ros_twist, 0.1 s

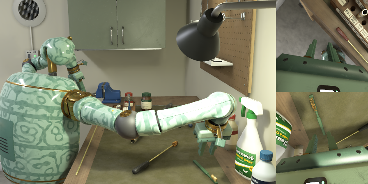R 289 -699 988, 25 37 -90, -84 55 0, 30. L 432 240 1062, 38 0 -93, -20 -98 -8, 33. Base. Camera -550 -1213 1397, 69 69 -20, 71 -71 -1

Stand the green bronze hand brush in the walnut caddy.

right_twist: {linear: {x: 0.005, y: 0.008, z: -0.022}, angular: {x: 0.00, y: 0.00, z: 0.00}}
right_gripper: {position: 0.030}
left_twist: {linear: {x: 0.000, y: 0.000, z: 0.000}, angular: {x: 0.00, y: 0.00, z: 0.00}}
left_gripper: {position: 0.033}
cmd_vel: {linear: {x: 0.000, y: 0.000}, angular: {z: 0.00}}
